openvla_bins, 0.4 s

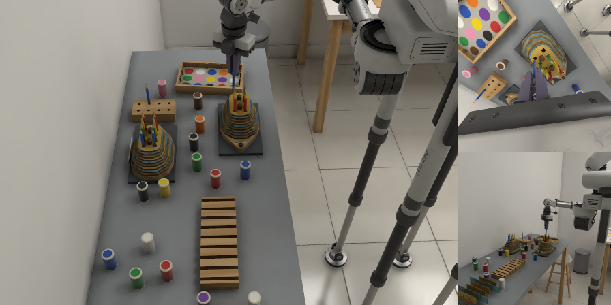R 13 -245 1392, 0 69 73, 87 36 -34, 6. Base. Camera 1032, 0 -69 -72

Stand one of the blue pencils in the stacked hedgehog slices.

129 133 133 128 128 128 16 128 128 128
